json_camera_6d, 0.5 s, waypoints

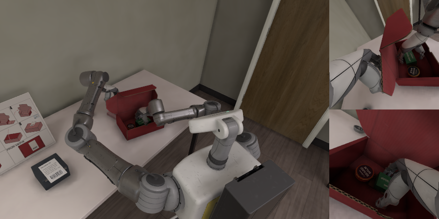R -143 87 1394, -14 78 61, -52 -58 63, 83, tips 10 1 134, 25 101 135, 7 100 134, -12 101 132. L -297 -32 1316, 5 84 54, -56 48 -68, 51, tips 13 -17 134, 25 -85 136, 6 -85 135, -12 -85 131. Base. Camera 1748, 9 -78 -62
{"right": {"position": [-0.143, 0.087, 1.394], "rotation": [-0.844, 0.229, -0.485, -0.519, -0.577, 0.630], "gripper": 0.083, "thumb": [0.010, 0.001, 0.134], "index": [0.025, 0.101, 0.135], "middle": [0.007, 0.100, 0.134], "ring": [-0.012, 0.101, 0.132]}, "left": {"position": [-0.297, -0.032, 1.316], "rotation": [0.828, 0.270, -0.491, -0.558, 0.475, -0.680], "gripper": 0.051, "thumb": [0.013, -0.017, 0.134], "index": [0.025, -0.085, 0.136], "middle": [0.006, -0.085, 0.135], "ring": [-0.012, -0.085, 0.131]}, "base": [0.000, 0.000, 0.000]}

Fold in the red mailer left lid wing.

{"right": {"position": [-0.143, 0.098, 1.402], "rotation": [-0.844, 0.231, -0.485, -0.520, -0.577, 0.630], "gripper": 0.083, "thumb": [0.010, 0.001, 0.134], "index": [0.025, 0.101, 0.135], "middle": [0.006, 0.103, 0.137], "ring": [-0.012, 0.102, 0.132]}, "left": {"position": [-0.286, -0.019, 1.303], "rotation": [0.942, -0.021, -0.336, -0.260, 0.588, -0.766], "gripper": 0.051, "thumb": [0.013, -0.017, 0.134], "index": [0.025, -0.085, 0.136], "middle": [0.006, -0.084, 0.135], "ring": [-0.012, -0.085, 0.131]}, "base": [0.000, 0.000, 0.000]}
